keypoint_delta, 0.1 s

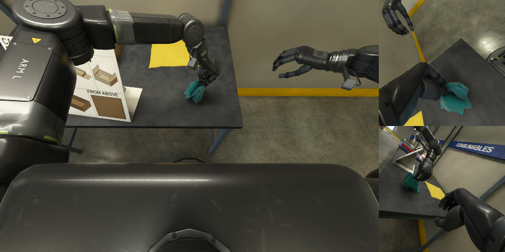R 355 416 410, -44 86 24, -76 -50 41, 29, tips 15 25 124, 21 69 125, 4 69 125, -13 70 121, -28 72 109. L 63 471 398, -20 98 1, -98 -20 2, 0, tips 15 -37 125, 21 -50 126, 3 -51 126, -13 -47 122, -28 -49 109. Base. Head 0 66. Camera 574, 0 92 39, 100 0 0

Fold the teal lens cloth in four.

R500500500t500500500l500500500 L507504498496498499495499499t506457475i497525488m502512493r500499500l500499500 B500500500
